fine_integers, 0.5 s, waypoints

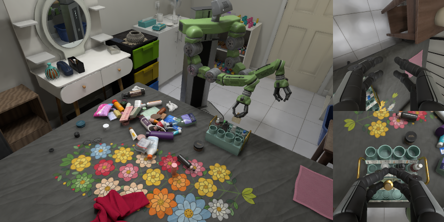R 616 -96 217, 24 -42 -88, -85 -53 1, 0, tips 19 -5 146, 18 8 146, -18 17 147, -18 -19 147. L 626 295 269, 49 8 -87, 84 22 50, 24, tips 18 20 147, 18 -20 147, -18 -20 147, -18 20 147. Base. Camera 1497 -1032 1163, -72 32 -62, 38 92 3
61601,-9576,21706,24638,-13673,6259,0,1856,-550,14584,1842,751,14621,-1842,1739,14655,-1842,-1913,14664,62570,29485,26935,16911,21573,5416,2398,1828,1992,14659,1842,-2006,14693,-1842,-1985,14662,-1842,1987,14673,0,0,0

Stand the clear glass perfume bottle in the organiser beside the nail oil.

62240,-7990,13468,24544,-13931,6541,14,1857,-278,14428,1842,375,14471,-1842,1255,14484,-1842,-1450,14464,62539,29481,26946,16917,21564,5440,2414,1828,2013,14665,1842,-1996,14697,-1842,-1942,14654,-1842,2017,14668,-13,-23,-1
